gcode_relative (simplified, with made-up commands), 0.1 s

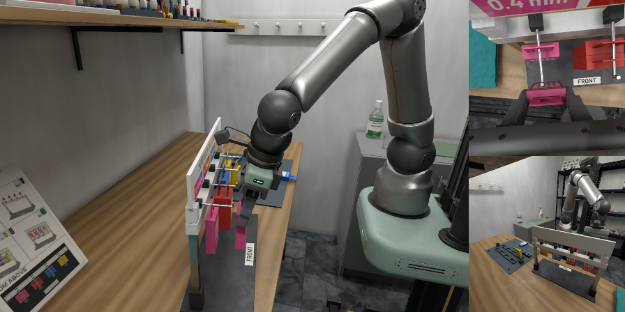R 424 351 225, 26 4 -97, 16 -99 0, 51. Base. Camera 304 876 573, 24 -89 -38, -96 -26 1

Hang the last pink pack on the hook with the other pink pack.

G91 G1 X0.6 Y0.1 Z-0.1 A0.0 B0.0 C0.0 S47.0
